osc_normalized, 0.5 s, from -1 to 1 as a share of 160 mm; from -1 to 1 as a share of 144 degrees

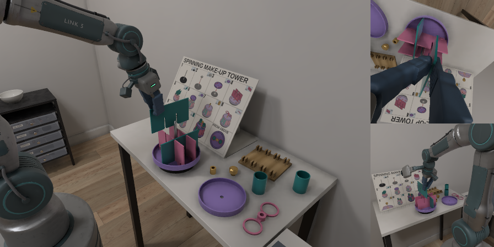R 438 37 1004, 33 3 -94, -5 100 1, 3. Base. Camera 98 -617 1370, 49 72 -49, 82 -57 -2

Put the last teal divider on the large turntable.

[-0.004, -0.002, -0.048, 0.000, 0.000, -0.004, 1.00, 0.000, 0.000, 0.000]
